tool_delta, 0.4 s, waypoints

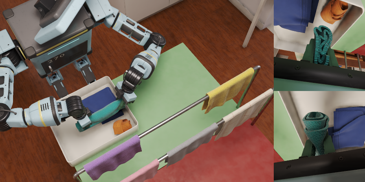R -309 1398 604, 5 100 4, -53 -1 85, 18. L -153 1400 701, -42 87 -27, 54 0 -84, 22. Base. Camera 2372, -4 87 49, 100 4 0

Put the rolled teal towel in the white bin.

R500500500500500499496 L501500499500500500496 B500486500
